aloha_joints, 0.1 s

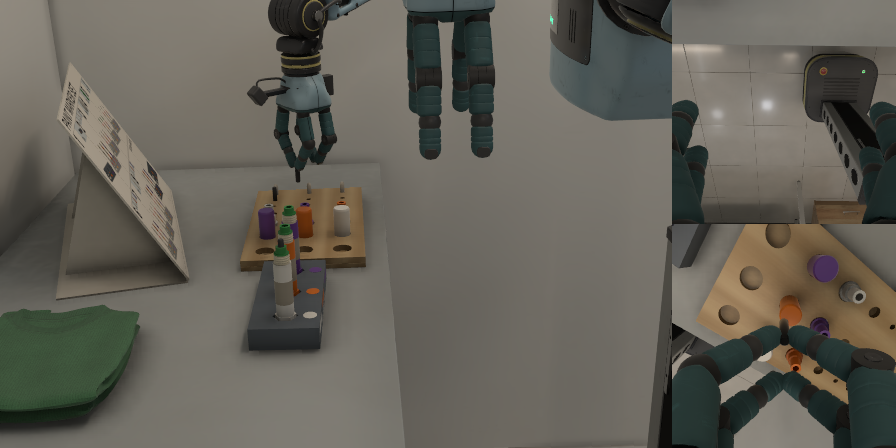R joints 89 64 -104 108 -96 76 -82, 445 -284 148, 0 -1 -100, 59 -80 0, 2, tips 19 -9 130, 19 10 130, -19 5 129, -19 -7 129. L joints 114 97 -82 132 -70 115 -51, 292 360 377, 0 0 -100, 0 -100 0, 112, tips 19 66 131, 19 -66 131, -19 -66 131, -19 66 131. Torso joints 790. Base. Camera 362 1048 560, 3 -93 -37, -100 -2 -4
[1.998, 1.690, -1.439, 2.302, -1.215, 2.011, -0.882, 1.00, 0.019, 0.066, 0.131, 0.019, -0.066, 0.131, -0.019, -0.066, 0.131, -0.019, 0.066, 0.131, 1.547, 1.116, -1.817, 1.885, -1.672, 1.322, -1.423, 0.02, 0.019, -0.009, 0.130, 0.019, 0.010, 0.130, -0.019, 0.005, 0.129, -0.019, -0.007, 0.129, 0.790, 0.000, 0.000, 0.000]

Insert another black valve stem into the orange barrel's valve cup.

[1.998, 1.691, -1.439, 2.302, -1.215, 2.011, -0.883, 1.00, 0.019, 0.066, 0.131, 0.019, -0.066, 0.131, -0.019, -0.066, 0.131, -0.019, 0.066, 0.131, 1.557, 0.962, -1.776, 1.912, -1.651, 1.370, -1.248, 0.00, 0.019, -0.001, 0.127, 0.019, -0.002, 0.125, -0.019, -0.002, 0.125, -0.019, 0.000, 0.126, 0.790, 0.000, 0.000, 0.000]
